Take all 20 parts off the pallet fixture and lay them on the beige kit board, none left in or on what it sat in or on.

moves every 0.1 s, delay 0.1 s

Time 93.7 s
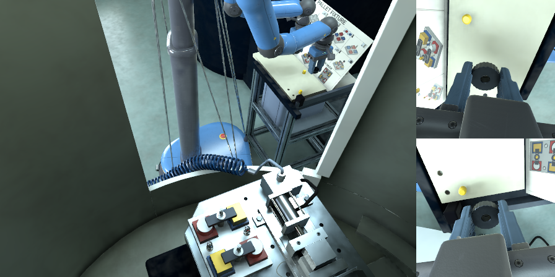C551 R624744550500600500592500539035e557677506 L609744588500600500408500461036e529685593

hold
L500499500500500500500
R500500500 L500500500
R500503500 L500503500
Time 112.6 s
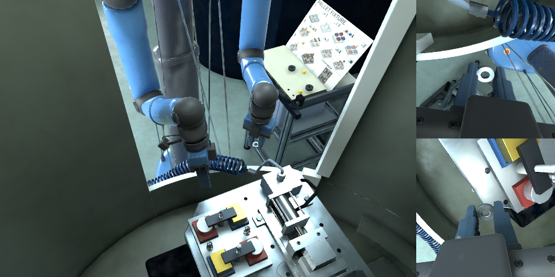C551 R497697372516596476504475403024e451684441 L541721423500600499413500550023e539685501

R482533539508489508500
R482533538509489508500
R483532537509489508500
R485527532508491507500
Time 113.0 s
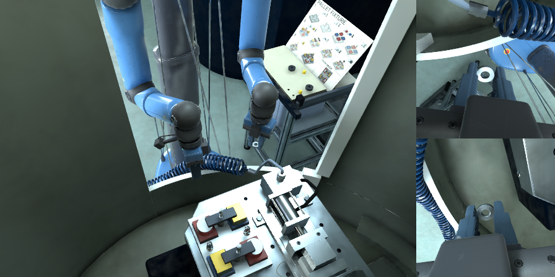C551 R489712390507599490523489403024e443685454 L541721423500600499413500550023e539685501

R488520525507493505500
R492514517505495504500
R495508510503497502500
R498503504
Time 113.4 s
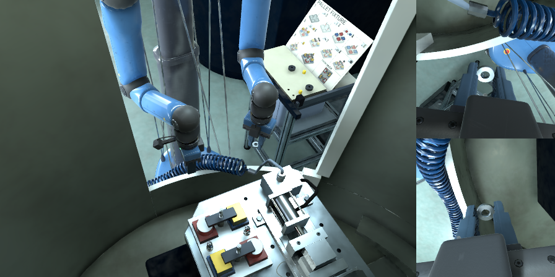C551 R484721399500600499533499406024e437684460 L541721424500600499413500550023e539685501

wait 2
R500500500
hold
B499501503
B498504510
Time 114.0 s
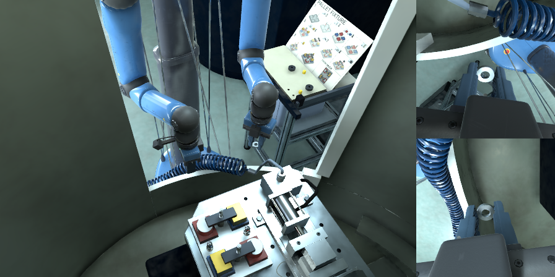C551 R484721400500600500534500406024e437684461 L541721424500600499413500550023e539685501

B497508519
B496512529
B494516538
B492519546
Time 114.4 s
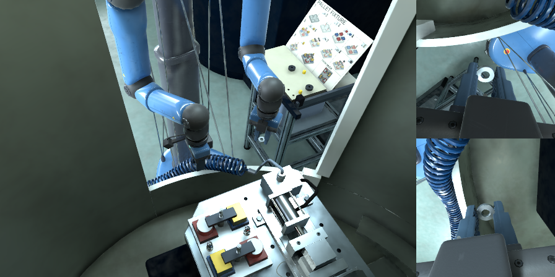C551 R493721403500600500540500409024e441684461 L548721431500600499410500543023e541685507

B490521553
B489523559
B488526566
B487528570
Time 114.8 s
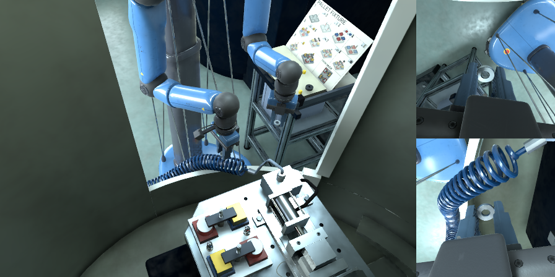C551 R515721416500600500556500417024e453684463 L565721452500600499404500527023e544685524

B486529574
B486530577
B486531579
R499499501 B485531579
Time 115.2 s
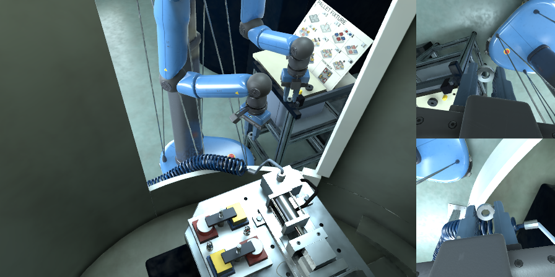C551 R541721438500600500573500432024e469684469 L581721485500600499400500504023e544685550

B485531578
L498499500500500499500 B486530576
B487528573
B487527570
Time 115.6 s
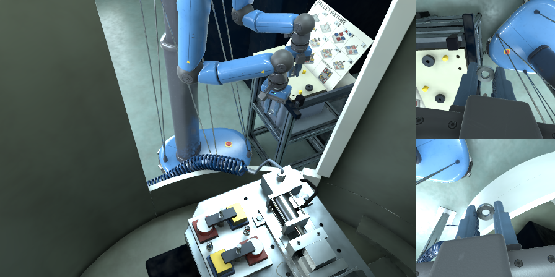C551 R563721470500600499589500454024e487684482 L588721525501600499403501478023e535685581

B488526565
B489523558
B491520551
B493518544
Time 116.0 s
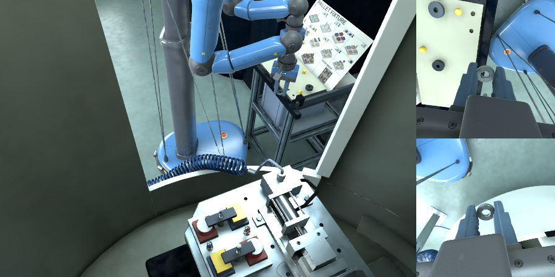C551 R572721492500600499595500469024e494684490 L588721551501600499408501462023e527685595

B494515536
B495510527
B497507518
B499503508
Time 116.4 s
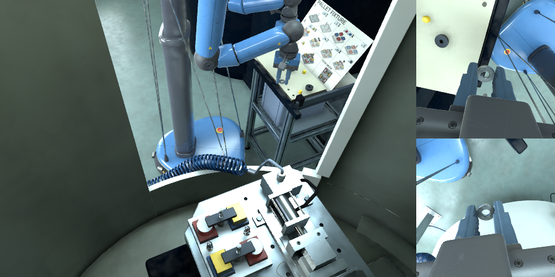C551 R576721507500600499598500480024e499684498 L585721567502600499412501452023e518685606

hold
hold
hold
hold
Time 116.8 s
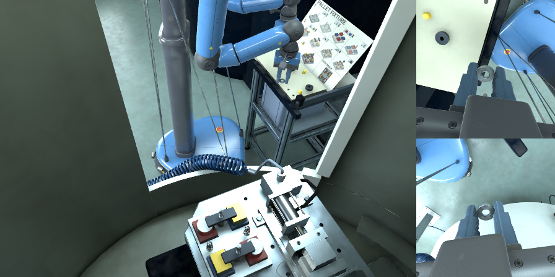C551 R576721507500600500598500480024e499684498 L585721567501600499412501452023e518685607

hold
R502501505500499500500 L500502506
R505503509500497500500 L501506512500501500500
R509506516500495500500 L504513521500502500500
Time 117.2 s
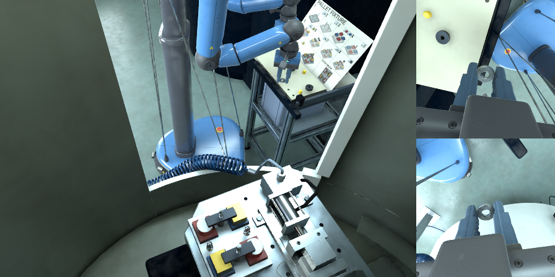C551 R576721508500600500598500481024e500684498 L585722569501600499412501452023e518685607

R513510524500493500500 L506518531500502500500
R518513532500491500500 L506522540501503500500
R520514538501490500500 L507525546501503500500
R522515541501489500500 L508526547501503500500
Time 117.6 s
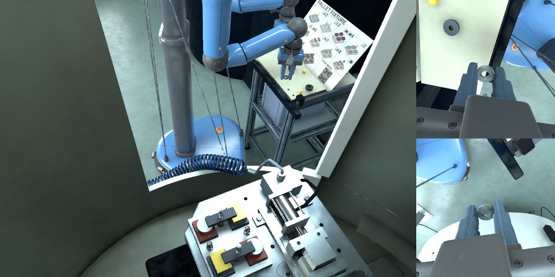C551 R583726520500600499600500493024e507685498 L588731584501600499410500456023e513685609

R522515541501488500500 L507526547501504500500
R522515540501488500500 L506524542501503500500
R522516540501489499500 L505520535501502500500
R522516540501489499500 L504513525501502499500
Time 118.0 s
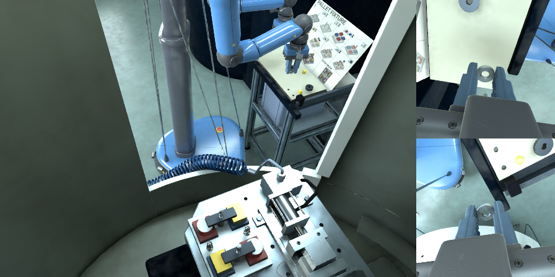C551 R593734538500600500599500511024e520685503 L591742603500600499408499460023e511685608

R522515540501489500500 L503507515
R522515540500488500500 L501503507501501500500
R522514539500489499500
R519512534501490499500
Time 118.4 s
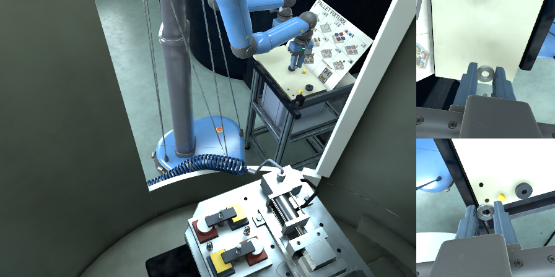C551 R604742558500600499595500530024e537680516 L592745609500600500408500462023e512685607

R515510528501492500500
R511507519501495500500 L500500500
R507504511501497499500
hold
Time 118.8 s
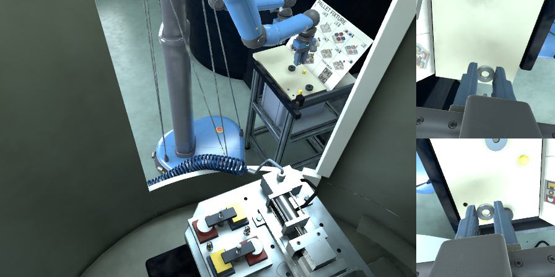C551 R609745567500600500593500538024e543676521 L592745609500600500408500462023e512685607

hold
R500499500500500500500
R500500500
hold
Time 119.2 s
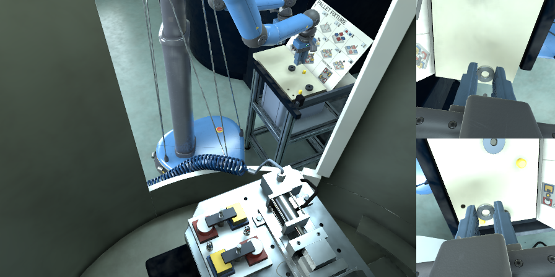C551 R609745567500600500592500539024e544676522 L592745609500600500408500462023e512685607

hold
hold
R500503500 L500504500
R500509500 L500509500
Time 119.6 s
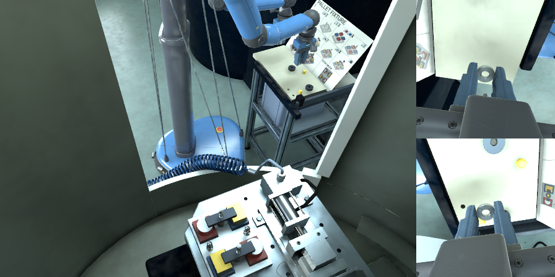C551 R609745567500600500592500539024e544676522 L592745609500600500408500462023e512685607

R500518500 L500517500
R499525500 L500525500500499500500
R500530500 L500531499
R500532500500500500500 L500532499
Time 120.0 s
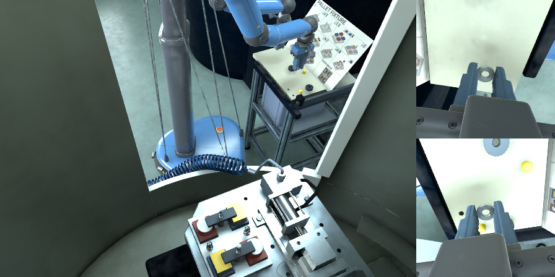C551 R609755567500600500592500539024e545675523 L592755609500600500408500461023e513685607

R500531500 L499531500
R500528500 L499528500
R500521500 L500521500
R500515500 L500515500
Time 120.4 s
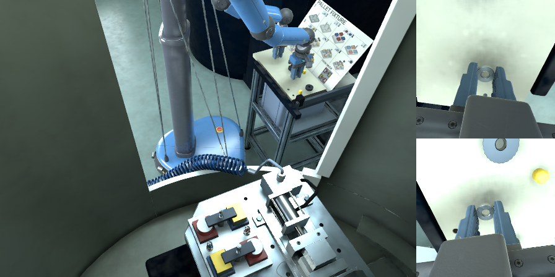C551 R609769567500600500592500539024e552670528 L592769609500600500408500461023e516685607

R500510500 L500510500
R500507500 L500507500
hold
L500501500
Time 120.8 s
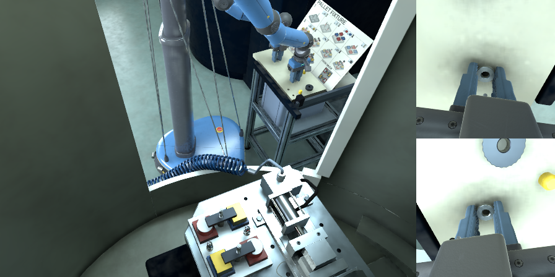C551 R609772567500600500592500538024e556667530 L592773609500600500408500461023e517685607

hold
hold
R499500500500500500515 L500500500500500500515
hold
hold
